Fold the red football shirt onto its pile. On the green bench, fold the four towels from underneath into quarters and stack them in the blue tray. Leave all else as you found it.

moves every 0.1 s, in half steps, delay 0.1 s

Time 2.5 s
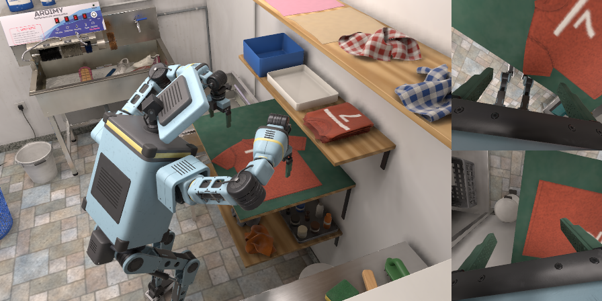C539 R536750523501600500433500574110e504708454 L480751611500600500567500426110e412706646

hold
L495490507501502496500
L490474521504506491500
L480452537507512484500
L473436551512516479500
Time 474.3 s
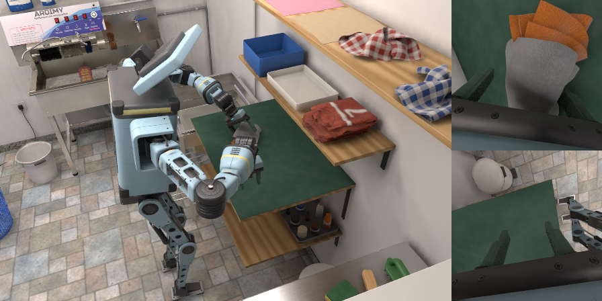C539 R510771522508600503404508473061e476712450 L512791636552581475426558535108e430736705

L458488514496500491500
L454494506496500493500
L458498487497500497500
L463500465
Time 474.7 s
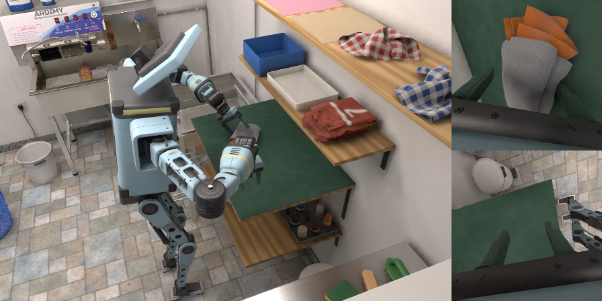C539 R510771522508600503404508473061e476712450 L503788639558577473430564533108e420736710

L470506447501500504500
L476508438504500507500
L484512438504500509500
L491514443505500511500
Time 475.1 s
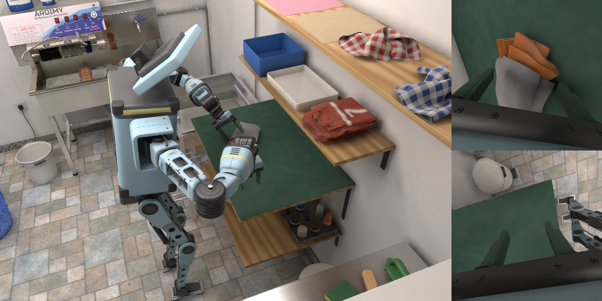C539 R510771522508600503404508473061e476712450 L496789629556578473429562533108e423740707

L501516457507500513500
L510514471507500513500
L514508482
L516504488
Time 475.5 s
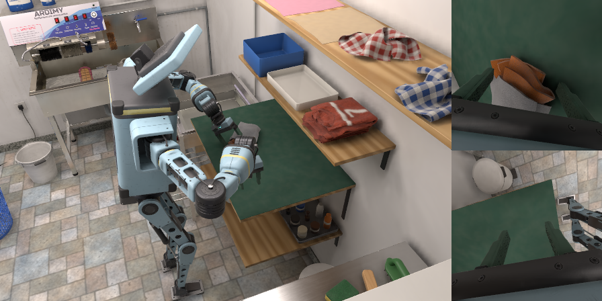C539 R510771522508600503404508473061e476712450 L496792619549584477424554536108e433744700

L519502492
L521500491
L523500491
L521500491497500495500
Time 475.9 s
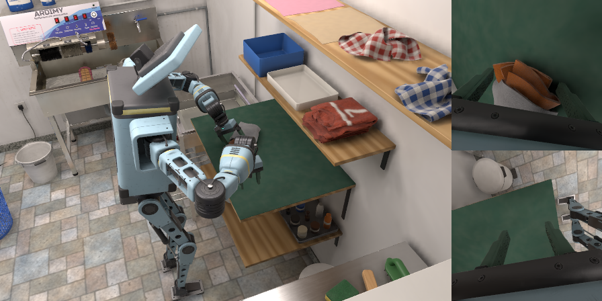C539 R510771522508600503404508473061e476712450 L500793617548585478423553536108e437744697

L521498491496500493500
L516496490496500491500e503500497
L511498493
hold
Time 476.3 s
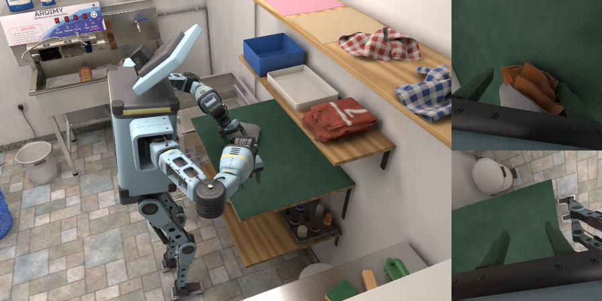C539 R510771522508600503404508473061e476712450 L503792615551583476425556535108e438744695

hold
hold
L500494502493500487500
L498488502488500474500
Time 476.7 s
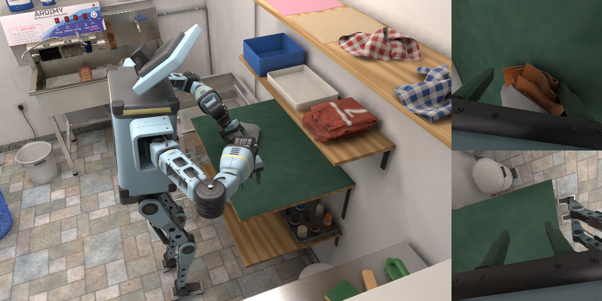C539 R510771522508600503404508473061e476712450 L504792615553581475426558535108e438744695

L495486503485500469500
L495486503484500467500
L497486503484500465500
L498488502484500467500
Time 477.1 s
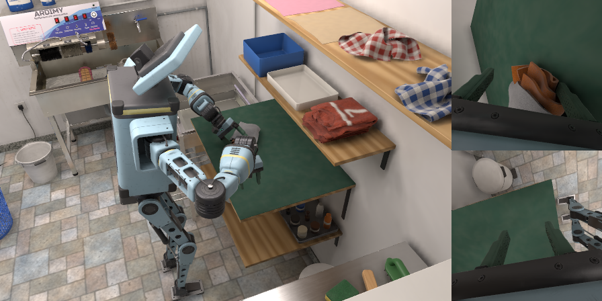C539 R510771522508600503404508473061e476712450 L503789616570564467442577527108e428749700

L500490502485500471500
L502492502488500474500
L508496500492500481500
L514496497496500491500
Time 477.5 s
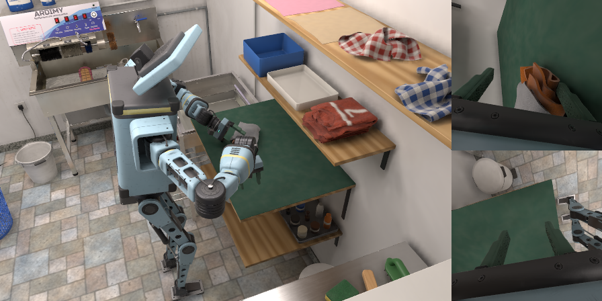C539 R510771522508600503404508473061e476712450 L503787616581545462460589519108e417756701

hold
hold
hold
hold
L497498503
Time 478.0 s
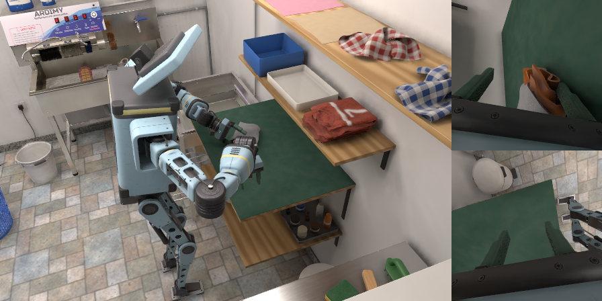C539 R510771522508600503404508473061e476712450 L505787615582542461462591518108e416757700

L491496506
L482492512500500498500
L476490514497500497500
L473492516
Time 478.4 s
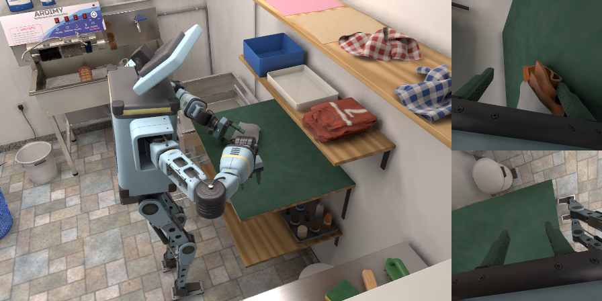C539 R510771522508600503404508473061e476712450 L502785617582541461463591518108e414757701

L469492515
L467492516
L467494518
L467496516503500503500
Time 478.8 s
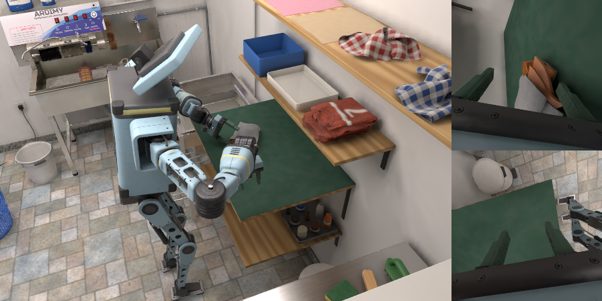C539 R510771522508600503404508473061e476712450 L495784621582541461463591517108e407755705

L469496515503500505500
L472498512504500507500
L476498510504500509500
L487498505
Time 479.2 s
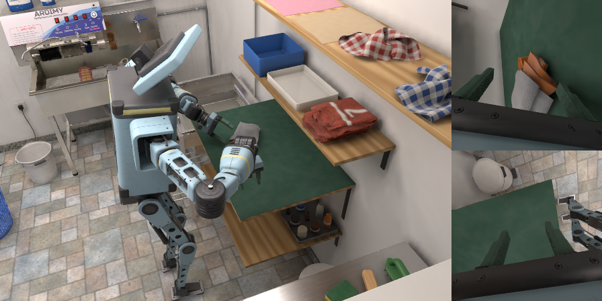C539 R510771522508600503404508473061e476712450 L489783624581545462459589519108e402751708

hold
hold
hold
R504502518505496497500 L501498506
R511506539511490493500 L502498516
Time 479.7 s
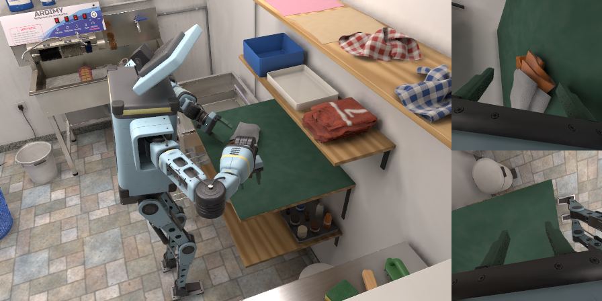C539 R510771522508600503404508473061e476712450 L488783624580547462458588520108e402750709

R516510562517482492500 L504500526500500498500
R520512578523478491500 L505500532
R519512584526476488500e526506523 L506500534500500498500
R517512582526476488500 L506500534
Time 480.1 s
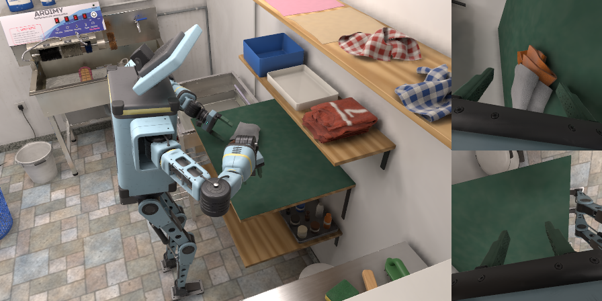C539 R513773535512598516409517464061e480714454 L488783629580546462458589520108e399746712

R510512582526476486500 L505500532500500498500
R502514580525478482500 L506500534
R494514575522480479500 L506500534500500498500
R488514574521480475503 L503500532
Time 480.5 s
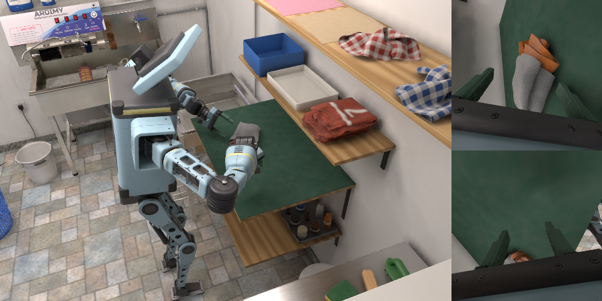C539 R515776552518591536419535453061e485716459 L489783636581545462459589519108e395742714

R482514574521480475500 L502500526498500498500
R479514572521480475500 L502500518
R479514572521480475500 L502500510
R477514573521482475500e515538529
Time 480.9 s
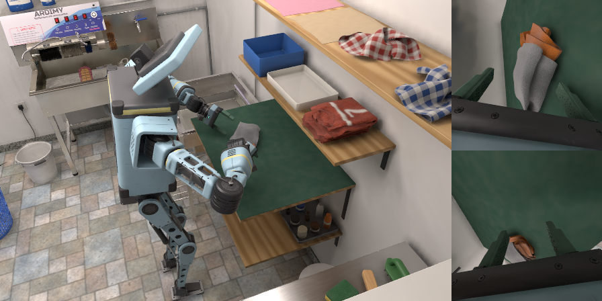C539 R512779568527580553435556449064e489723464 L490782642581544461460590518108e392739715

R473514570521484475500
R467516571521484475500
R462518570521486473500
R461518570520488471500
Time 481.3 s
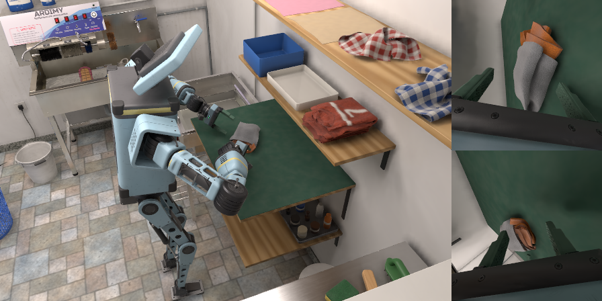C539 R506782584533565568453574452064e491733471 L490782643581544461460590518108e392739716

R456516569522488470500
R454514570521490473500
R452512570516492478500
R456508569513494483500
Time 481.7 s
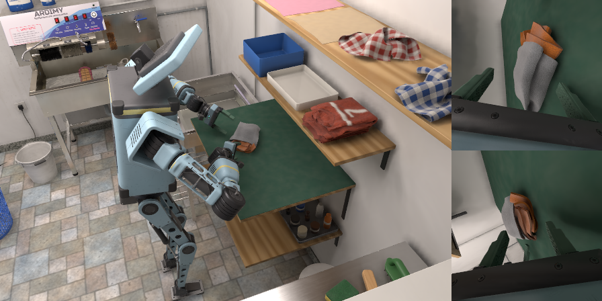C539 R497786599538547580474588461064e488751480 L490782642581544461460590518108e392739716

R466506557508496490500
R476504540505498495500
R488500521
R495500507500500498500
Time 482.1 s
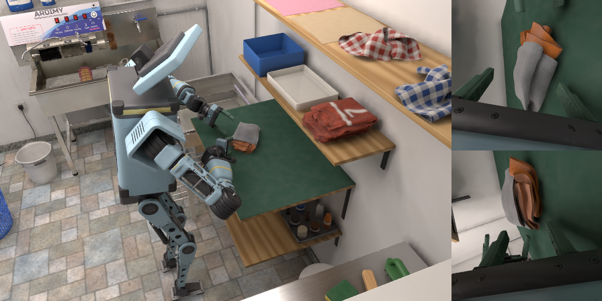C539 R489787611539538584483593466064e485762491 L490782643581544461460590518108e392739716

hold
hold
R505496503509496496516
R506490509519492492532
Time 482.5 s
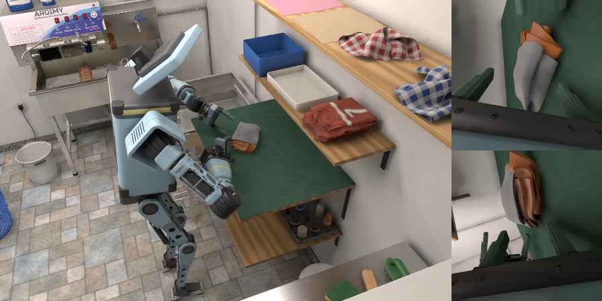C539 R489787612540538584484593466064e485763492 L490782642581544461460590518108e392739716

R507490513523490491500
R510490516521488493524
R511494520515488495500
R512496524511490495500
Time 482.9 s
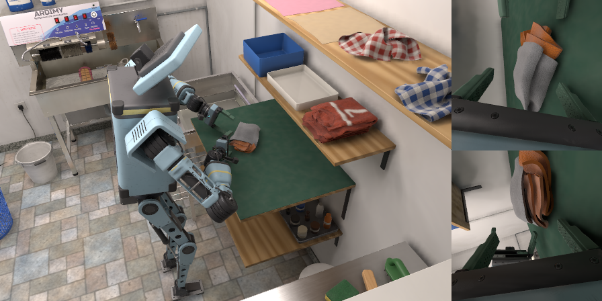C539 R490785615535523591492597479104e481765489 L490782642581544461460590518108e392739715

R510496526506492499500
R510498528502494500500
R511498530
R509500531
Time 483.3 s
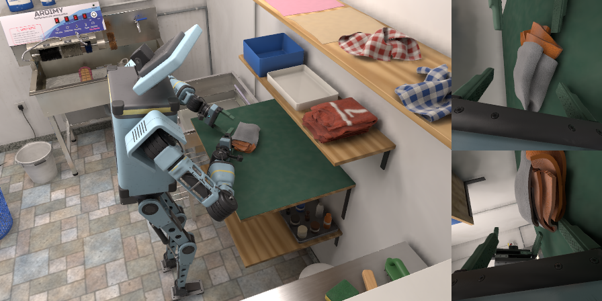C539 R493784620530517594495599484104e482766493 L490782642581544461460590518108e392739716

R509500531
R509500531e515496531
R509500529
R508500527
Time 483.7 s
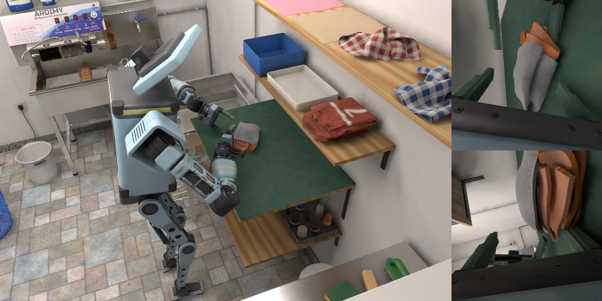C539 R495784627529517594495599484104e484766499 L490782642581544461460590518108e392739716

R507500523
R504500518
R502498510
hold
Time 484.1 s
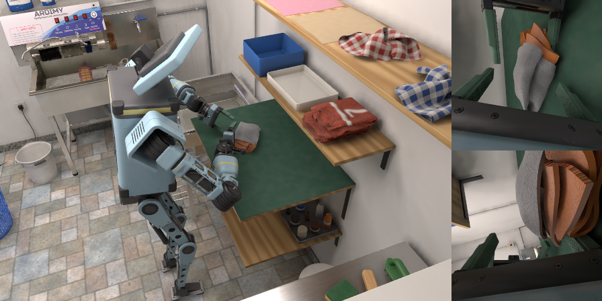C539 R496784632529517594495598484104e486766505 L490782642581544461460590518108e392739716

hold
hold
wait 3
L493500504
R500498500500500500497 L485500507
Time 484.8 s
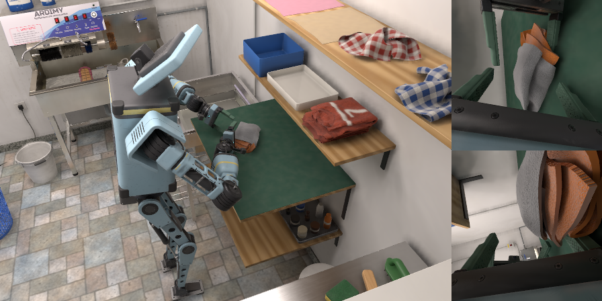C539 R496784633529517594495598484104e486766505 L490782643581544461460590518108e392739716

R500496500498500500496 L479500509
R500496502496500501500 L478500511
R500498502493500504497 L479500509
R500500502489500505500 L483502508
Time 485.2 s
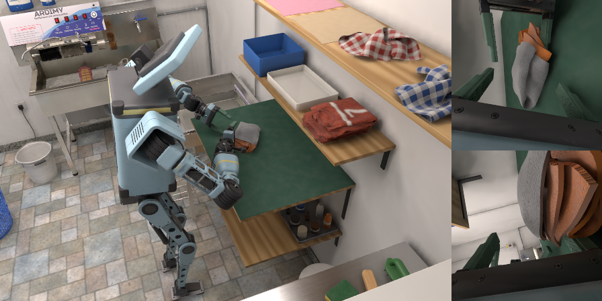C539 R496784633529519594494598481097e487765505 L486782645581544462460590518108e388737716

R500502502486500503497
R500504500486500503500
R502504500487500505497 L500500500
R502504498487500505500
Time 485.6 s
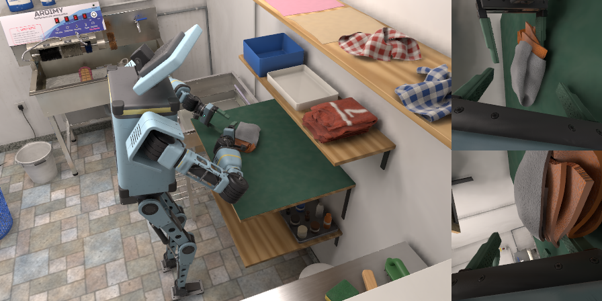C539 R496784633529529591491596472091e493759507 L484783645581544461460590518108e386736717

R503506497488500503497
R503508495490500502500
R503508495494500501497
R503510495
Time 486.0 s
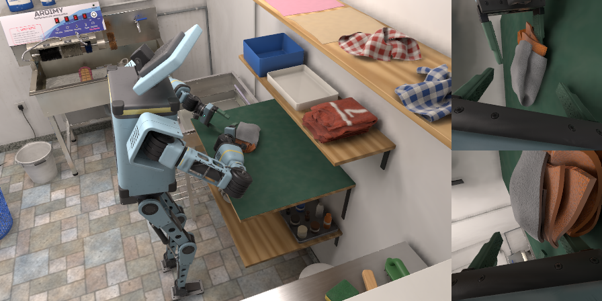C539 R497785632528537589489593465085e497753509 L484782645581544461460590518108e386736717

R503510495500500500497
R501508496
R500506498500500500497
R500506498
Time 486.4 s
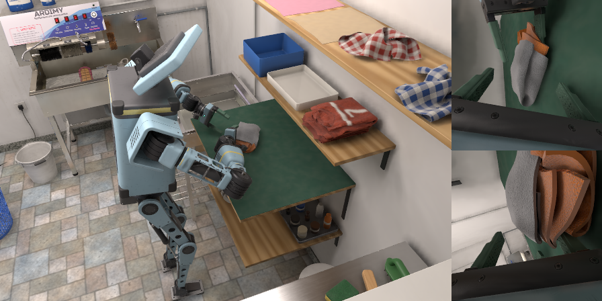C539 R497787631528537589489593465079e496754508 L484782645581544461460590518108e386736717

R500506498500500500497
R500506498
R500502498500500500497
hold
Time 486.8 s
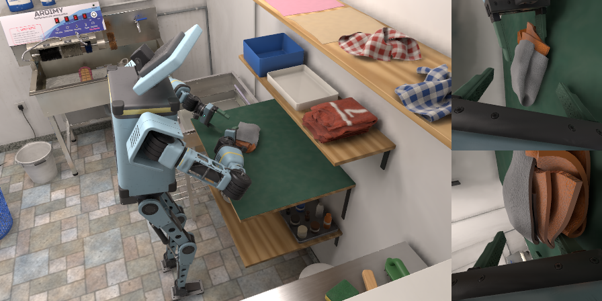C539 R497789631528537589489593465073e496754508 L484782645581544461460590518108e386736717

R500500500500500500497
hold
R500500500500500500497
hold
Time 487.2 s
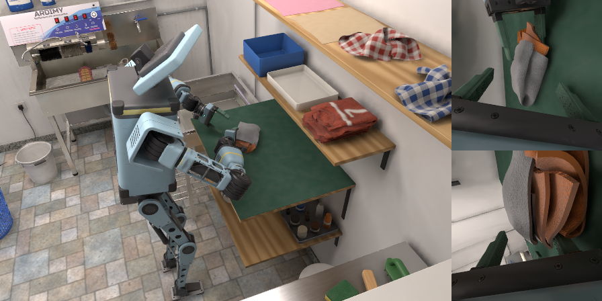C539 R497789631528537589489593465067e496755508 L484782645581544461460590518108e386736717

R500500500500500500497
hold
R500500500500500500497
hold
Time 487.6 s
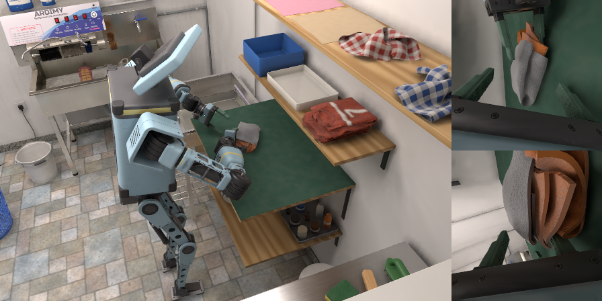C539 R497789631528537589489593465061e496755508 L484782645581544461460590518108e386736717

R500500500500500500497
hold
R500500500500500500497
hold
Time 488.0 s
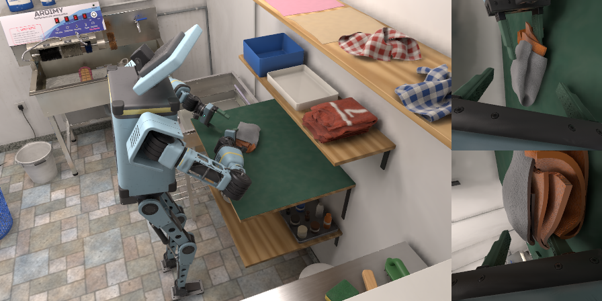C539 R497789631528537589489593465055e496755508 L484782645581544461460590518108e386736717

R500500500500500500497
hold
R500500500500500500497
hold
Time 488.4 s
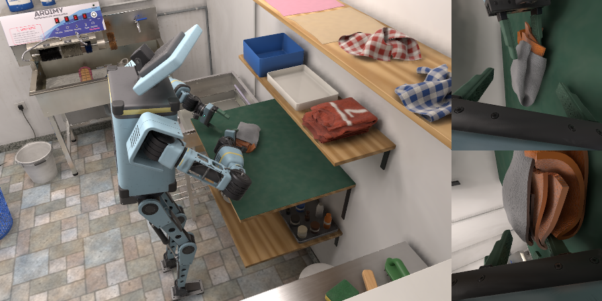C539 R497789631528537589489593464049e496755508 L484782645581544461460590518108e386736717

R500500500500500500497
hold
R500500500500500500497
hold
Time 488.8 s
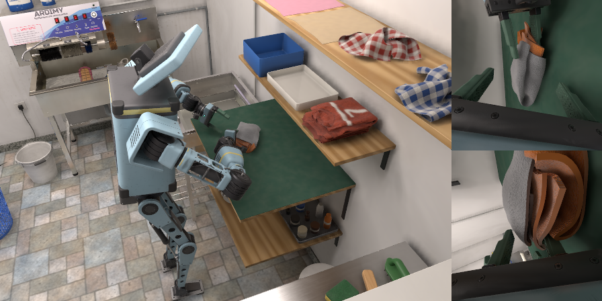C539 R497789631528537589489593464043e496754508 L484782645581544461460590518108e386736717

R500500500500500500497
hold
R500500500500500500497
hold
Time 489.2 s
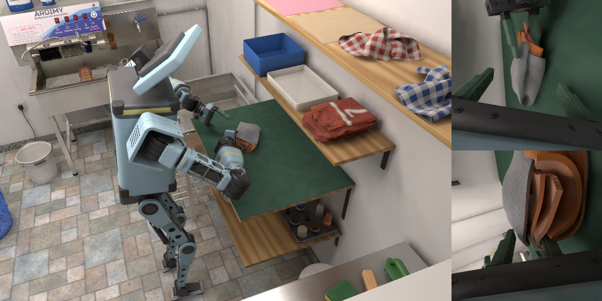C539 R497789631528537589489593464037e496754508 L484782645581544461460590518108e386736717

R500500500500500500497
hold
R500500500500500500497
hold
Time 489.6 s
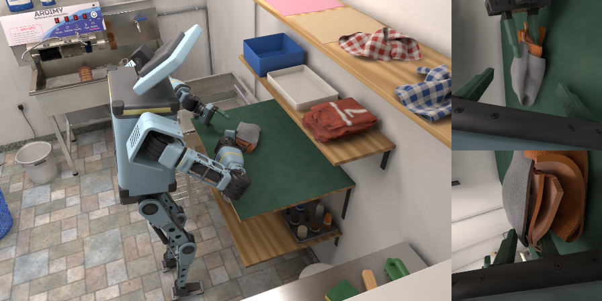C539 R497789631528537589489593464031e496754508 L484782645581544461460590518108e386736717

R500500500500500500497
hold
R500500500500500500497
hold
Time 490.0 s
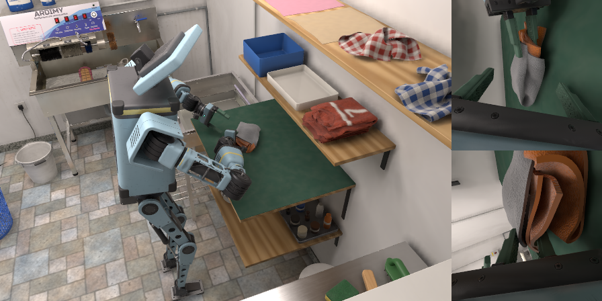C539 R497789631528537589489593464025e496754508 L484782645581544461460590518108e386736717

R500500500500500500497
hold
R500500502500500500497
hold
